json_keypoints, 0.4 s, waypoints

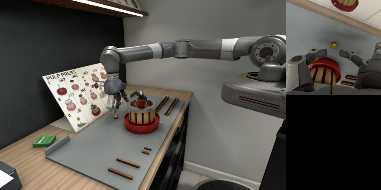R 583 399 61, -2 0 -100, 64 -77 -1, 34, tips 0 -30 158, 30 125 157, 0 27 160, -30 123 159. Base. Camera -89 778 429, 71 -61 -35, -65 -76 -2
{"arm": {"points": [584.7, 399.4, 180.9, 565.5, 419.8, 61.2, 600.0, 378.4, 60.7], "thumb": [0.0, -29.8, 157.6], "index": [30.3, 124.7, 156.8], "middle": [0.0, 27.4, 159.7], "ring": [-30.3, 122.9, 158.7]}, "base": [0.0, 0.0, 0.000]}

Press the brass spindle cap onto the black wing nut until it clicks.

{"arm": {"points": [585.2, 398.2, 165.8, 567.6, 419.3, 45.9, 601.9, 377.4, 45.7], "thumb": [0.0, -29.6, 157.5], "index": [30.3, 124.4, 157.1], "middle": [0.0, 27.3, 159.7], "ring": [-30.3, 125.6, 155.9]}, "base": [-0.1, 0.0, 0.000]}
